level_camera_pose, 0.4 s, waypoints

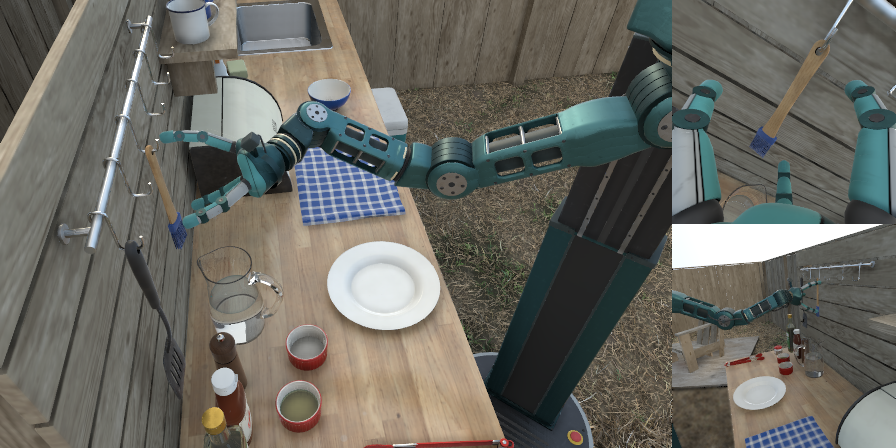R -245 545 639, -95 13 -29, -29 4 96, 148, tips 0 -84 153, 73 42 153, -73 42 153. Camera 996, 0 70 71, 100 1 0
R439636410405513471471504596148t500500500i500500500m500500500

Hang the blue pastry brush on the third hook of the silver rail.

R458636413405513471471504596148t500501500m499500500
